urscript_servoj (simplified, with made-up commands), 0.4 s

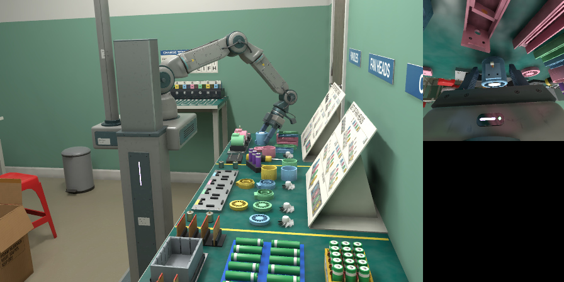R joints 51 66 -13 77 12 74 -7, 310 -405 826, -29 50 -82, -87 -50 0, 70. Torso joints 583. Base. Camera -1531 -552 1285, 95 20 -24, 20 -98 -4
servoj([0.8841, 1.1433, -0.2283, 1.3491, 0.2140, 1.2960, -0.1246])
rq_move(93)
set_torso([0.583])
set_base([0.000, 0.000, 0.0000])

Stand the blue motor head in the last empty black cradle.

servoj([0.8842, 1.1439, -0.2283, 1.3482, 0.2141, 1.2964, -0.1245])
rq_move(156)
set_base([0.000, 0.000, 0.0005])
